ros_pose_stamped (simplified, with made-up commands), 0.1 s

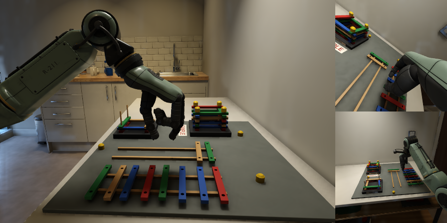R 605 105 102, -1 0 -100, 99 -11 -1, 11, tips 20 35 149, 21 77 150, 8 52 89, -13 48 80. Base. Camera 605 -366 284, 2 96 -26, 100 -3 -2
pose: {position: {x: 0.6050, y: 0.1051, z: 0.1021}, orientation: {x: -0.746, y: -0.666, z: 0.002, w: 0.004}}
gripper: {position: 0.0107}
thumb: {thumb_x: 0.0197, thumb_y: 0.0350, thumb_z: 0.1486}
index: {index_x: 0.0208, index_y: 0.0774, index_z: 0.1500}
middle: {middle_x: 0.0081, middle_y: 0.0521, middle_z: 0.0893}
ring: {ring_x: -0.0135, ring_y: 0.0484, ring_z: 0.0797}
base: {forward: 0.0000, left: 0.0000, turn_left: 0.000}

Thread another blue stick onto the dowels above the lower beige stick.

pose: {position: {x: 0.6262, y: 0.0647, z: 0.0908}, orientation: {x: -0.745, y: -0.667, z: 0.000, w: -0.001}}
gripper: {position: 0.0103}
thumb: {thumb_x: 0.0193, thumb_y: 0.0343, thumb_z: 0.1486}
index: {index_x: 0.0212, index_y: 0.0772, index_z: 0.1504}
middle: {middle_x: 0.0080, middle_y: 0.0519, middle_z: 0.0896}
ring: {ring_x: -0.0135, ring_y: 0.0484, ring_z: 0.0798}
base: {forward: -0.0002, left: 0.0000, turn_left: 0.000}
